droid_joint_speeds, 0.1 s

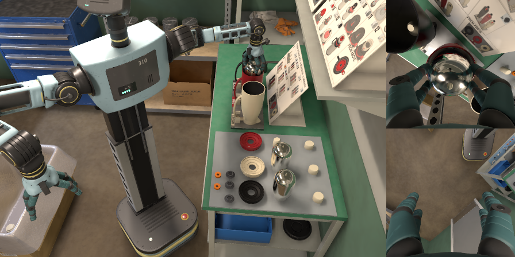R joints 8 106 3 110 -71 95 111, 380 -418 496, 0 0 -100, 0 100 0, 112, tips 19 -66 131, 19 66 131, -19 66 131, -19 -66 131. L joints -53 33 77 88 -121 96 -59, 43 679 265, 0 1 -100, 100 -3 0, 69, tips 19 42 130, 19 -43 131, -19 -44 131, -19 41 131. Torso joints 913. Base. Camera 1029 -362 1284, -58 38 -72, 58 81 -4

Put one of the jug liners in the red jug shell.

[0.01, 0.00, -0.01, 0.00, 0.00, 0.00, 0.00, 0.00, 0.000, 0.000, 0.000, 0.000, 0.000, 0.000, 0.000, 0.000, 0.000, 0.000, 0.000, 0.000, -0.01, 0.02, -0.01, -0.04, 0.02, 0.01, -0.06, 0.50, 0.005, 0.111, 0.015, -0.010, -0.170, 0.030, -0.010, -0.175, 0.030, -0.010, 0.160, 0.030, 0.000, 0.000, 0.000, 0.00]
